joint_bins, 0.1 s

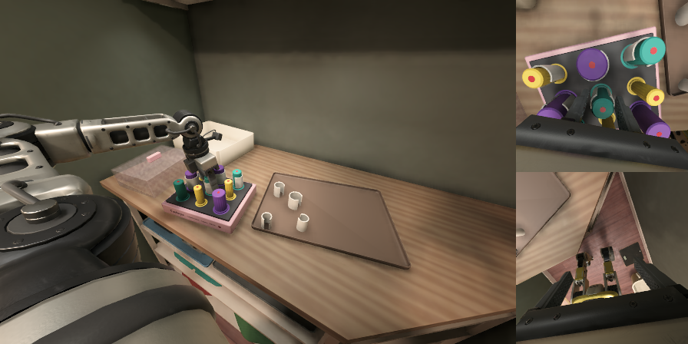R joints 123 41 -88 118 -57 98 -100, 318 -126 269, 0 0 -100, 0 -100 0, 110. L joints 78 103 -81 112 -89 78 7, 319 493 84, 14 -1 -99, -3 -100 0, 46. Torso joints 402. Base. Head 44 34. Camera 104 62 434, 60 58 -56, 70 -72 0

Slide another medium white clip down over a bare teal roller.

128 128 128 128 128 128 128 255 128 128 128 128 128 128 128 116 128 128 128 128 128 128
